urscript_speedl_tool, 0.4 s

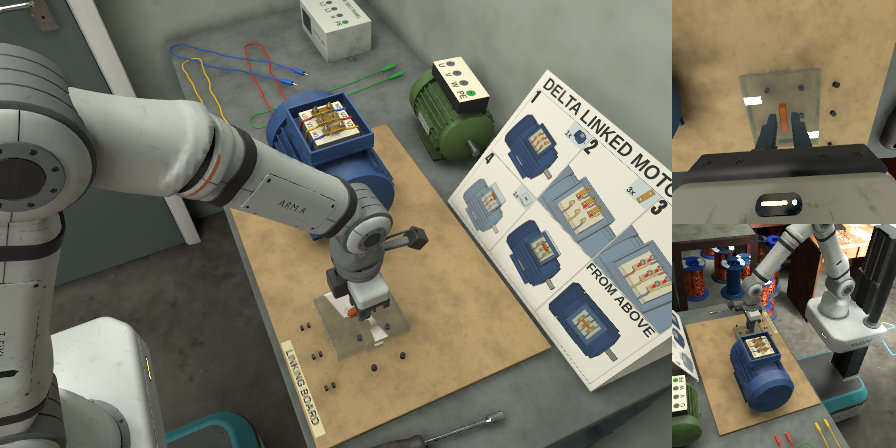R 5 692 378, 1 100 0, 38 0 -92, 20. Base. Camera 754, -4 78 62, 100 5 0

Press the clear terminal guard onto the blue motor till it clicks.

speedl(in_tool([0.001, 0.000, 0.023, 0.00, 0.00, 0.00]), a=5)
rq_move(208)
set_base([0.000, 0.000, 0.000])
